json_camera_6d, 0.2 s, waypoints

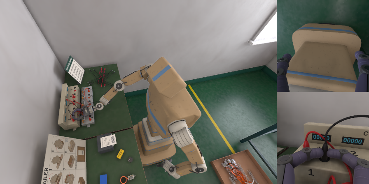R -557 207 1077, -91 33 -24, -41 -74 54, 4, tips 0 -7 129, 0 14 129. L 247 682 1234, 4 38 93, -94 33 -10, 126, tips 0 75 146, 0 -74 147. Base. Camera 1890, 2 -61 -80
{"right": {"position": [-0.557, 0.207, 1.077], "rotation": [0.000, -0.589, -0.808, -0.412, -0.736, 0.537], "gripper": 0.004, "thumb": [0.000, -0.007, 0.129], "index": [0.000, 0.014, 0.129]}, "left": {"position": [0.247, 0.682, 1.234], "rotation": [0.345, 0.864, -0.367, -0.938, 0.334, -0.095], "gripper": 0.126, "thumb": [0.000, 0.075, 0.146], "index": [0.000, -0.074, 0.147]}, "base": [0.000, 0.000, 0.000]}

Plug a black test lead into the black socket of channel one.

{"right": {"position": [-0.555, 0.211, 1.084], "rotation": [-0.005, -0.586, -0.811, -0.410, -0.738, 0.536], "gripper": 0.000, "thumb": [0.000, 0.007, 0.119], "index": [0.000, -0.008, 0.115]}, "left": {"position": [0.247, 0.681, 1.234], "rotation": [0.346, 0.863, -0.368, -0.937, 0.336, -0.094], "gripper": 0.126, "thumb": [0.000, 0.075, 0.146], "index": [0.000, -0.074, 0.147]}, "base": [0.000, 0.000, 0.000]}
